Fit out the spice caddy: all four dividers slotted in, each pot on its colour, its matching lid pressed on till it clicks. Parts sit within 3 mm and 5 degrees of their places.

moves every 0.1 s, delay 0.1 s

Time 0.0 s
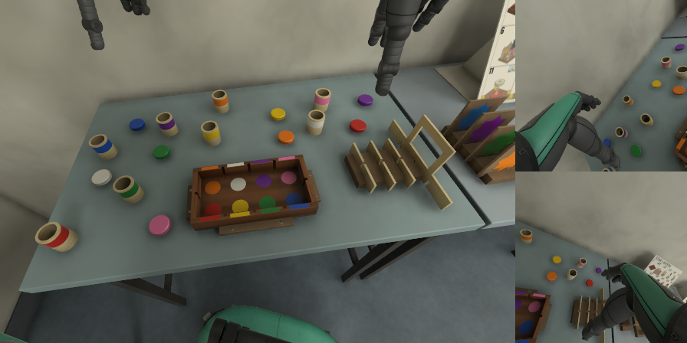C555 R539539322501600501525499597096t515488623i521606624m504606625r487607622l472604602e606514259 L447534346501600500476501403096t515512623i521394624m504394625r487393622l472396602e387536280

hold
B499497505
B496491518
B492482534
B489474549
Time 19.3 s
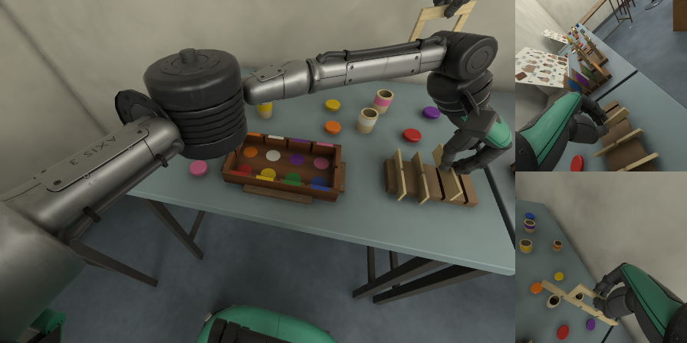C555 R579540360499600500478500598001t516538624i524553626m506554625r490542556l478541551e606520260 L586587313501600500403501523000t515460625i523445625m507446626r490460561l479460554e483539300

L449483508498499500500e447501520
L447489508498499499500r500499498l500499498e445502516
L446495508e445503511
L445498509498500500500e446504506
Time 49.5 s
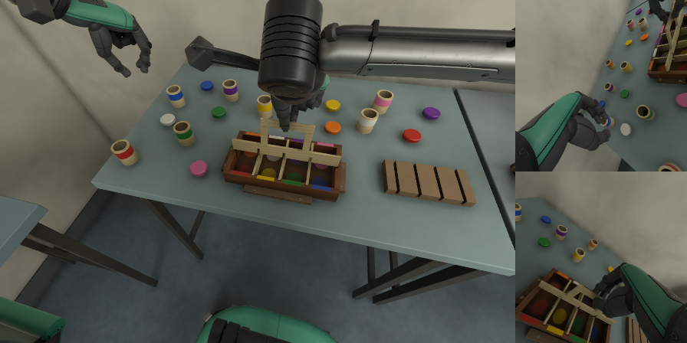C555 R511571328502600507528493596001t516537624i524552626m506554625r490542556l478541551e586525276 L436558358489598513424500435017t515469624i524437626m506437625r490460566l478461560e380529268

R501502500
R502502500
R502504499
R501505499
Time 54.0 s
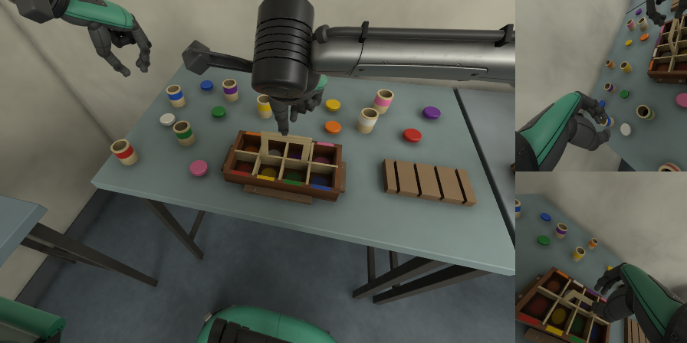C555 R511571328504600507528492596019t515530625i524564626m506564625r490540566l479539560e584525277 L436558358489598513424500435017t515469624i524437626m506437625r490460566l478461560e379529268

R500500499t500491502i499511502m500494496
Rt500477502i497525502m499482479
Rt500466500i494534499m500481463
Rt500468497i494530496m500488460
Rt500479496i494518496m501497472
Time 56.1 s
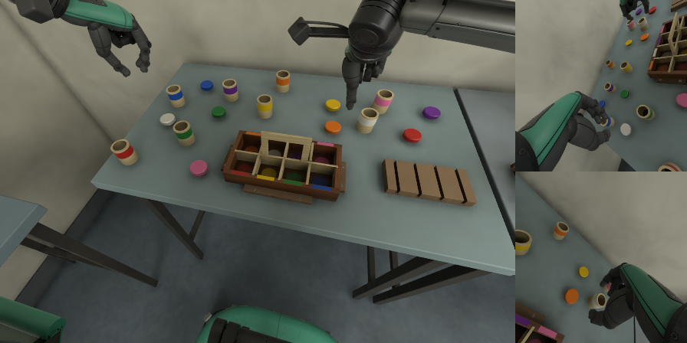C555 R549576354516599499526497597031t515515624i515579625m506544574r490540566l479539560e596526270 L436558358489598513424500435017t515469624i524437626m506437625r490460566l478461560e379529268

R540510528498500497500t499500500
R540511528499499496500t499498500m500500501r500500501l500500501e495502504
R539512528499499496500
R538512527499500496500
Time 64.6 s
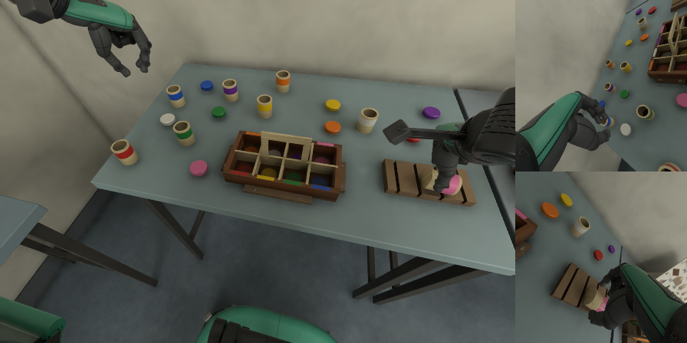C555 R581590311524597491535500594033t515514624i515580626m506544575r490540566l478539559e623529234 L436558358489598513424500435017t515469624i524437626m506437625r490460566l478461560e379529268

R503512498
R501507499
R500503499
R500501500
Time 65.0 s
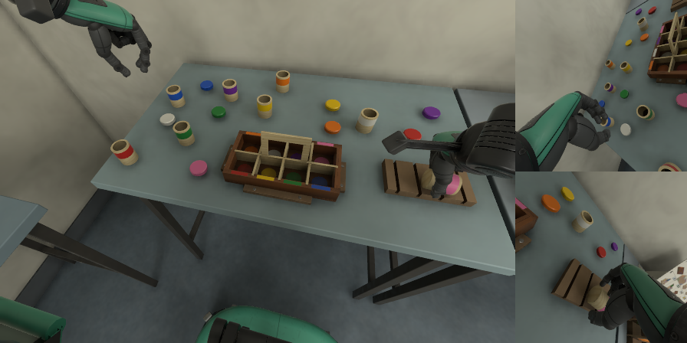C555 R582594311524597491535500594033t515514624i515580626m506544575r490540566l478539559e623531233 L436558358489598513424500435017t515469624i524437626m506437625r490460566l478461560e379529268

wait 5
Rt500506500i500495500
hold
Rt500506500i500495500
Rt500504500i500494500
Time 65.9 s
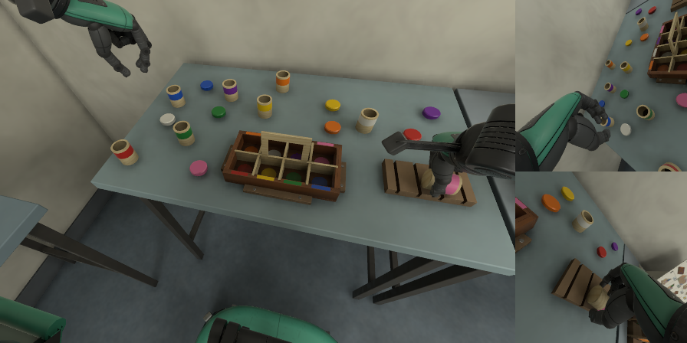C555 R582595311524597491535500594028t515518624i515577626m506544575r490540566l478539559e623531233 L436558358489598513424500435017t515469624i524437626m506437625r490460566l478461560e379529268

Rt500504500i500493500
Rt500504500i500493500
Rt500502499i500496499
Rt501507499i501492498m500500498r500500498l500501499
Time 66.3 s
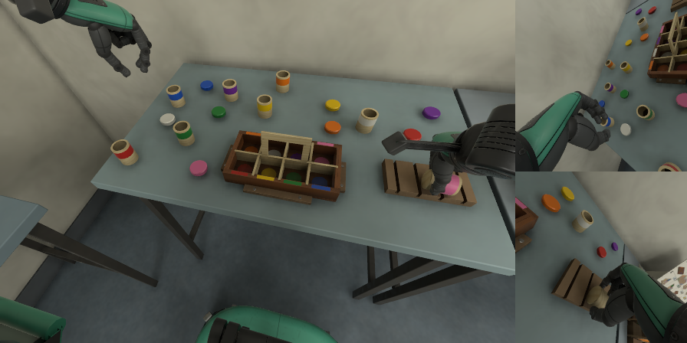C555 R582594311524597491535500594022t515521625i515572626m506544575r490540566l478539559e623531233 L436558358489598513424500435017t515469624i524437626m506437625r490460566l478461560e379529268

Rt501513497i502487496m500500497r500500497l501500497
Rt501515497i502486497m500500497l501501497
R500497500t501516497m500500497r500500497
R500494500i501486497m500500497r500500497l501501498
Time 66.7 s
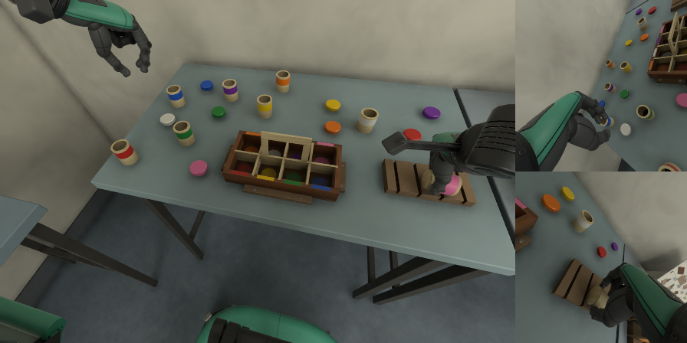C555 R582595311524597491535500594021t515521624i515570625m506544572r490540564l479539557e623531233 L436558358489598513424500435017t515469624i524437626m506437625r490460566l478461560e379529268

R500488499m500500497l500500498
R500480499m500500497r500500497l500500498
R500477500
R500479500m500500497r500500497l500501498
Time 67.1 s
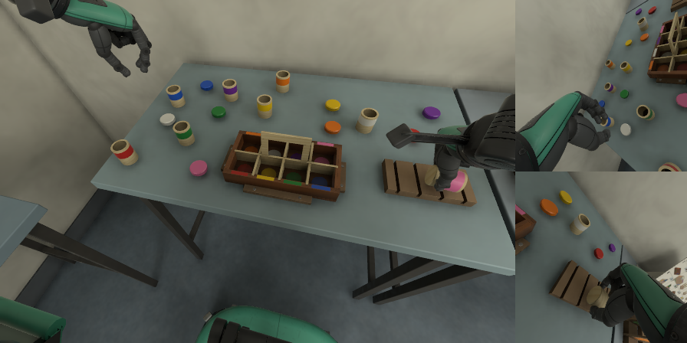C555 R582589310524597491535500594020t515522624i515570625m506544568r491540561l479540555e623530232 L436558358489598513424500435017t515469624i524437626m506437625r490460566l478461560e379529268

R500486500
R500494500m500500497r499501498l500501498
R500498500
hold
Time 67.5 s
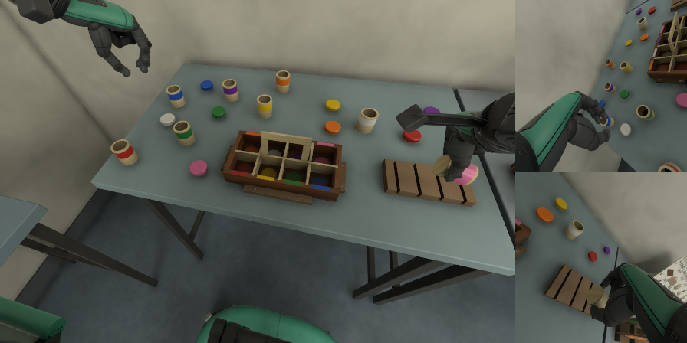C555 R582583310524597491535500594020t515522624i514570625m507544565r490540558l479541552e623528232 L436558358489598513424500435017t515469624i524437626m506437625r490460566l478461560e379529268

Rm500501498r500501499l500501499
R500500500
hold
Rr500501499
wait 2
Lt500502500i500498500
Lt499510502i499488502m499507494
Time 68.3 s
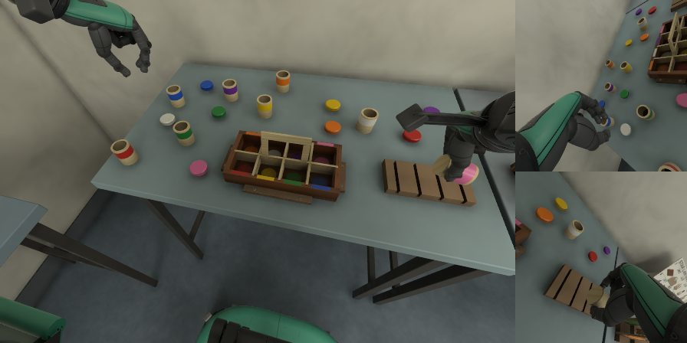C555 R582583311524597491535500594021t515522624i514570625m507545562r490542556l478542551e623528232 L436558358489598513424500435017t515469624i524437626m506437625r490460566l478461560e379529268

Lt500525502i497473502m499519476
Lt500536500i494465499m500519460
Lt501531497i494471496m501511459
Lt500521496i494483495m501502477
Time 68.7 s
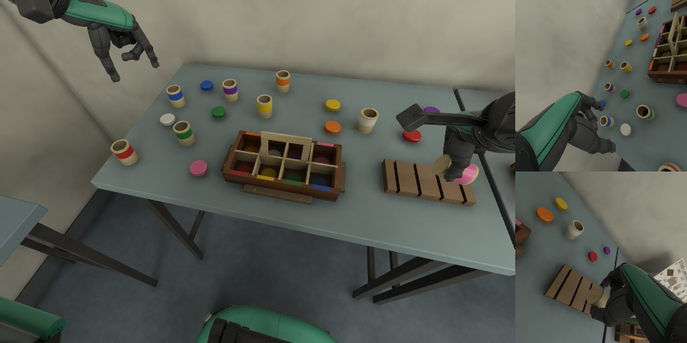C555 R582583311524597491535500594021t515522624i514570625m507545562r490542556l478542551e623528232 L436558358489598513424500435052t515498626i520405627m506457593r490460566l478461560e379529268

Lm500500491
Lm500499496
hold
Li500496499
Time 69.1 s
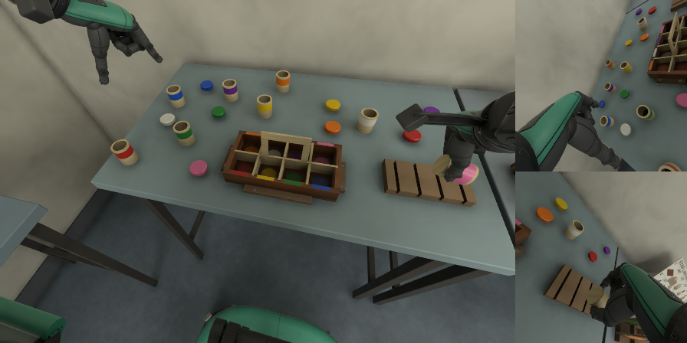C555 R582583311524597491535500594021t515522624i514570625m507545562r490542556l478542551e623528232 L436558358489598513424500435070t515512623i515398625m506457576r490460566l478461560e379529268

R499499500500500499500e500496501 L503498499t500495501i500505500
R497497501501499497500 L509496497500501498500t500489502i500511501
R494495502502497493500 L518492495499502496500t500486501i500513501
R491494502503495490500 L527488492499502495500t500487500i500512500
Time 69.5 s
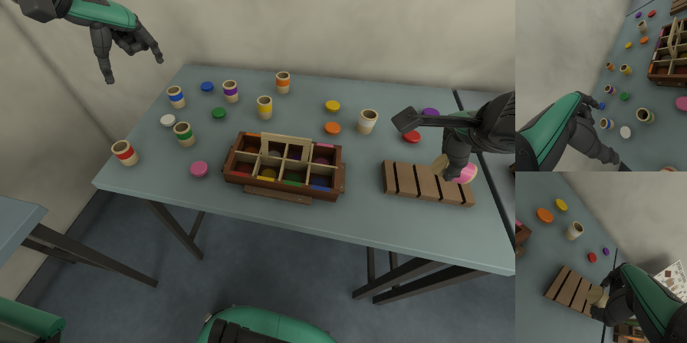C555 R581583311527596492534498594021t515522624i514570625m507545562r490542556l478542551e623528233 L439558358491599513424501435059t515505624i515406626m506457575r490460566l478461560e380529269

R488492504503494487500t500514497r500501500 L536484491499503493500t500489500i500511500
R486490505504494485500 L541482489498504492500t500489500i500504500
R485489505504493484500 L544481488498504491500t500494500i500505500
R485490505504492483500 L545481488498504491500t500496500
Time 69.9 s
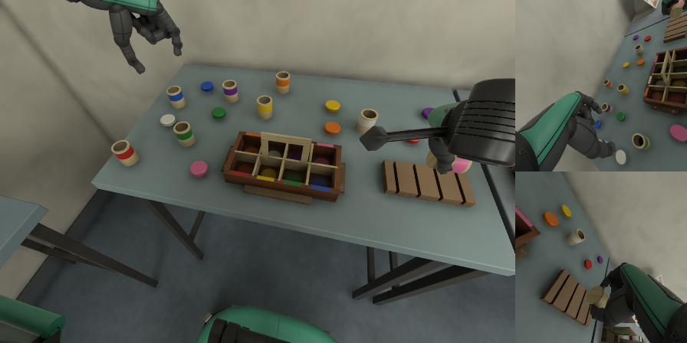C555 R577579313546589500524487596021t514522624i514570625m507545562r490543556l478542551e620527241 L455550353502599511421508439039t515490625i515416626m506457575r490460566l478461560e382529273

R485490505505492483500e486492524 L546480487499504491500t500499500i500502500m500500499
R485490505505493483500 L546480487499504491500t500494500i500506500m500500498r500500499l501500499
R485490504505493484500 L545480488498504491500t500501500i500501500m500500499r499500500l501500500e513497518
R485490505504492484500 L545480488498504490500t500496500i500505500
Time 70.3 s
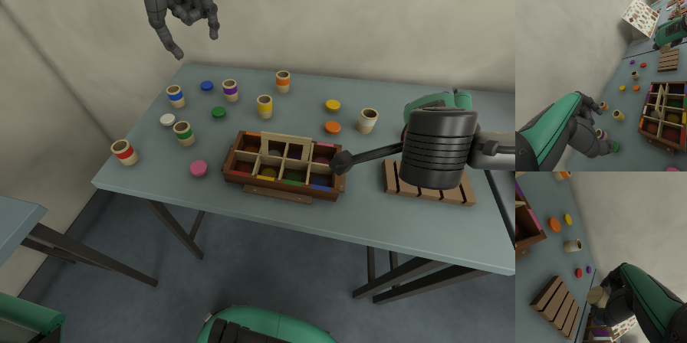C555 R571574316567574512509476597021t514522624i514570625m507545562r490543556l478542551e614524251 L476542347516598508419517444032t515486624i515421626m506456574r490460566l479461559e387530281

R486490505504492483500 L545480488499504490500t500501500i500497500m500500501r500500501
R486491504504493483500 L545481488498504491500
R486491505505493484500 L545481488498504491500i500497500
R486490505505493484500 L545481488499504491500
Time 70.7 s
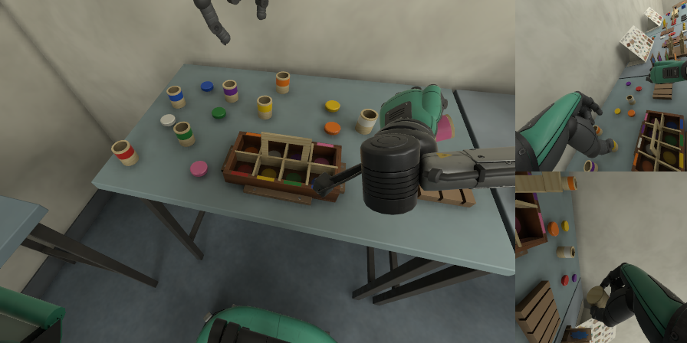C555 R565569318581554525491470595021t514522624i514570625m507545562r490543556l478542551e607521260 L496533342529596504419527448034t515487624i515420626m506456574r490460566l479461560e394529290

R486490505505493483500e481489516 L545480488499504491500
R486491505504492483500e481488514 L545480488498504491500e523496518
R487491505504492484500e480486512 L540483489499503491500
R487491504505493484500e474476513 L532486491499502493500
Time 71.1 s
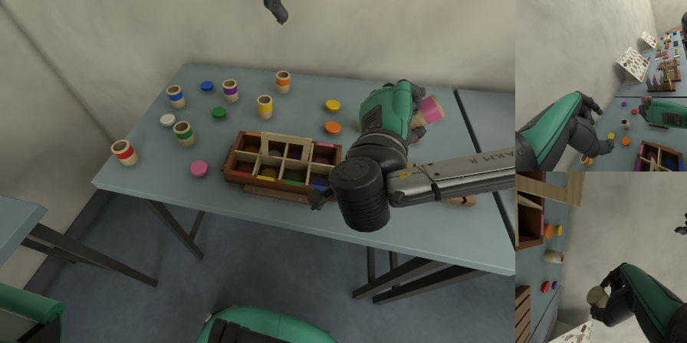C555 R559564321588530538472468591021t514522624i514570625m507545562r490543556l478542551e598517267 L516524337541591499420536452034t515487624i515420626m506456574r490460566l479461560e405528298

R487490504505493483500e465467513 L521491494499502495500
R487490505504493483500e461466510 L510496497
R487490506504493484500e462471507
R487490505504492484500e464476504 L500499499
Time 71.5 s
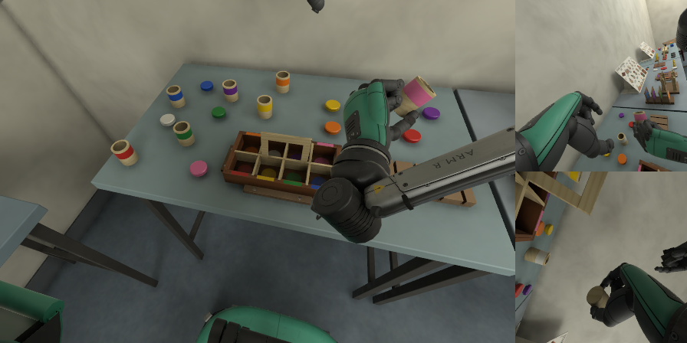C555 R554559324587504548455471584021t514522624i514570625m507545562r490543556l478542551e584505272 L524521334546589497421540454034t515487624i515420626m506456574r490460566l479461560e411527302

R488491504504492484500e466483503
R488491505504493484500e471487502
R488490506505493484500
R488491505504493484500e485496501 L500501500
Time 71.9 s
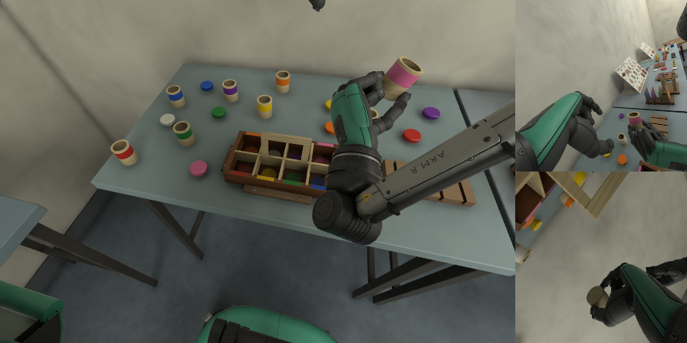C555 R548554326579480557439479577021t514522624i514570625m507545562r490543556l478542551e570496274 L524521334547588497421540454034t515487624i515420626m506456574r490460566l479461560e411527302

R489490505504493483500e499501501
R489491505504492483500e514508501
R490491506505492484500e522513501
R490490506505492484500e524513499
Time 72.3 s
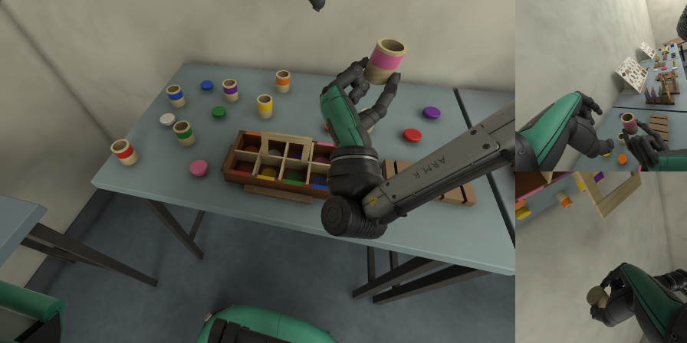C555 R542549329565458564427492568021t514522624i514570625m507545562r490543556l478542551e569496274 L524521334547588497421540454034t515487624i515420626m506456574r490460566l479461560e411527302

R490489506505492483500e526509496
R490491506504492483500e523509495
R490490506504493483500e522504493
R490489506504492483500e521502491
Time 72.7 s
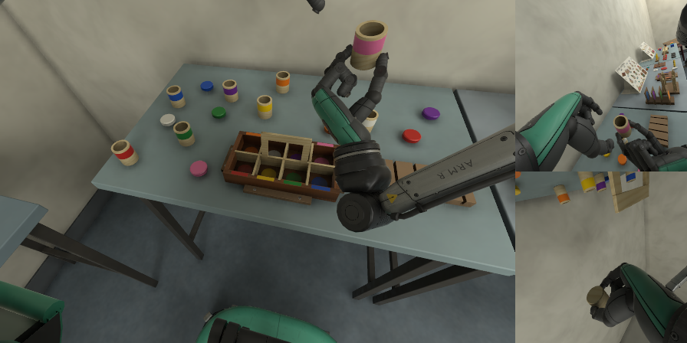C555 R537544332544439566420506560021t514522624i514570625m507545562r490543556l478542551e579501273 L524521335547588498421540454034t515487624i515420626m506456574r490460566l479461560e411527302

R491490506504493485500e518503492
R493491505504494489500e514500493
R495495503502496492500e509500495
R498498501e509503496
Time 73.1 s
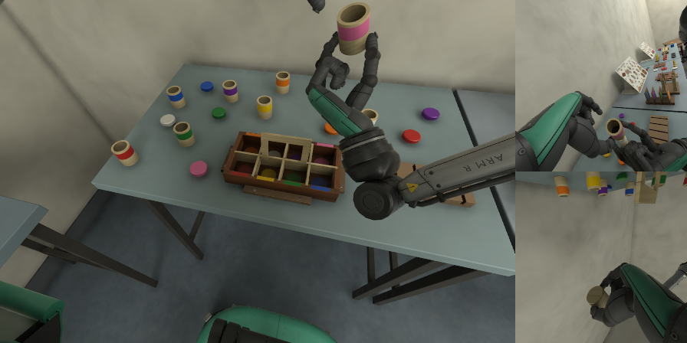C555 R532540334525428565417519553021t514522624i514570625m507545562r490543556l478542551e586502270 L524521335547588498421540454034t515487624i515420626m506456574r490460566l479461560e411527302

R499498501500499499500e508503497
R500499500e502501499
Re499500500
hold
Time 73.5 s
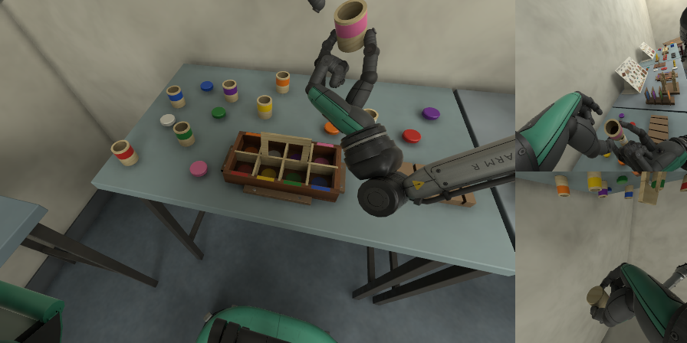C555 R532540334523428565417521552021t514522624i514570625m507545562r490543556l478542551e589503269 L524521334547588498421540454034t515487624i515420626m506456574r490460566l479461560e411527302

hold
hold
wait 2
L502503499500500499500
L505506499501500498500
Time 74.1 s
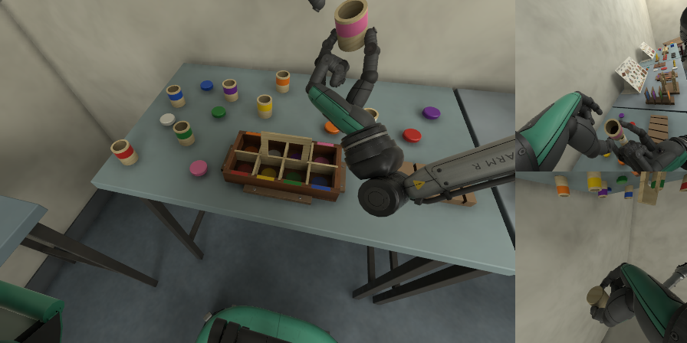C555 R532539334523428565417521552021t514522624i514570625m507545562r490543556l478542551e589503269 L524521334547588498421540454034t515487624i515420626m506456574r490460566l479461560e411527302

L506509500501500498500
L506511500
L507512499
L507512499
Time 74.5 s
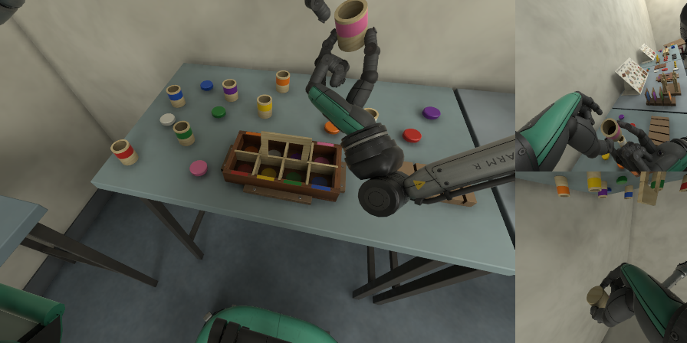C555 R532539334523428565417521552021t514522624i514570625m507545562r490543556l478542551e589503269 L527525334549587498422543454034t515487624i515420626m506456574r490460566l479461560e411529302

L505509499
L503506500
hold
hold
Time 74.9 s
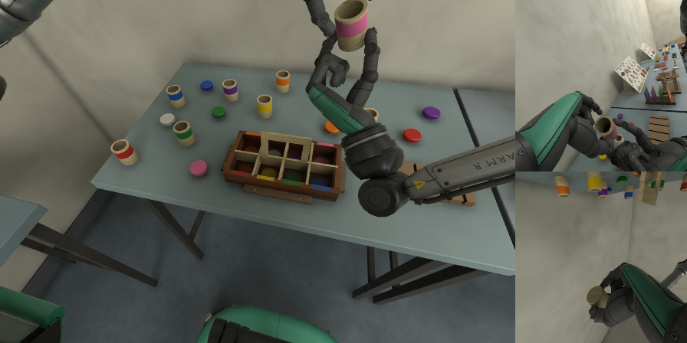C555 R532539334523428565417521552021t514522624i514570625m507545562r490543556l478542551e589503269 L529529334549587498422543454034t515487624i515420626m506456574r490460566l479461560e412531302

hold
hold
L500500499
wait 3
Lt500495500i500505500
hold
Lt500495500i500505500
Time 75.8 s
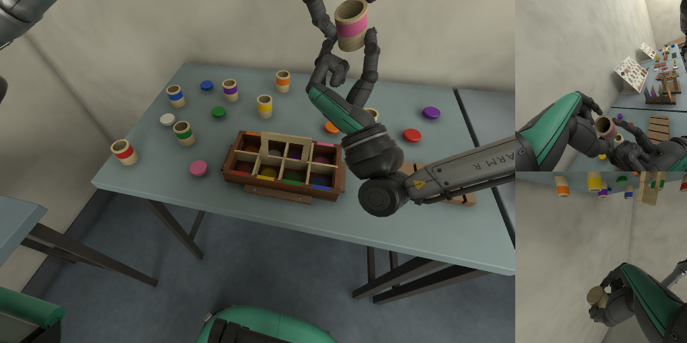C555 R532539334523428565417521552021t514522624i514570625m507545562r490543556l478542551e589503269 L529529334549587498422543454031t515485625i515422626m506456574r490460566l479461560e412531302

Lt500496500i500506500
Lt500496500i500506500
Lt500496500i500506500
Lt500496500i500503500
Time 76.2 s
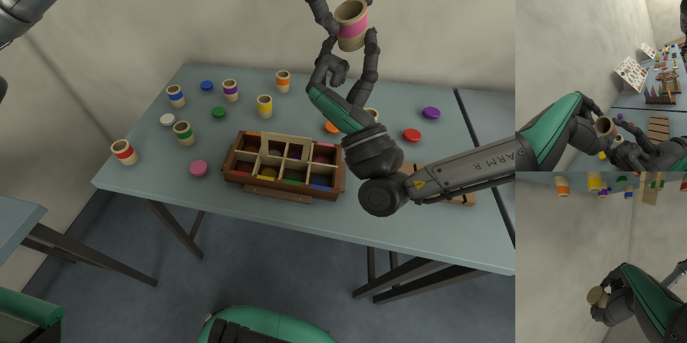C555 R532539334523428565417521552021t514522624i514570625m507545562r490543556l478542551e589503269 L529529334549587498422543454023t515480625i515428626m506456574r490460566l479461560e412531302

Lt500497499i500504499
Lt501492499i501510498m500500498r500500498l500500498
Lt501487497i501515496m500500497r500500497
Lt501486497i501515496m500500497l501500497
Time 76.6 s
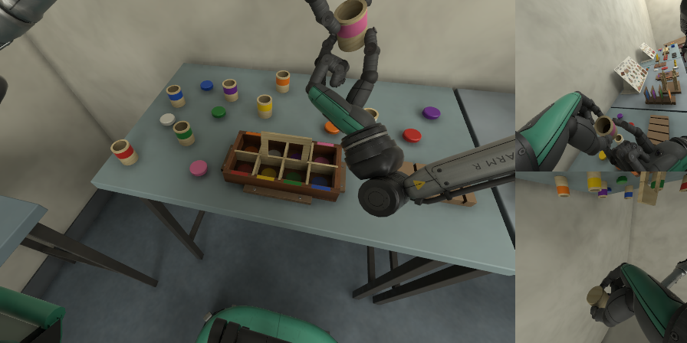C555 R532539334523428565417521552021t514522624i514570625m507545562r490543556l478542551e589503269 L529529334549587498422543454021t515479624i515430626m506456573r490460565l479461559e412531302

Lt501484496i502516496m500500497r500500497
Lt501485497m500500497r500500497l501500497
Lm500500497r500500497
Lm500500497r500500497l500500498
Rt500507499i501493499 Lm500500497r500500497l500500498
Rt501500500i500499500
Rt500499500i500501500 Lm500500497r500499498l500499498
Rt500498500i500501500
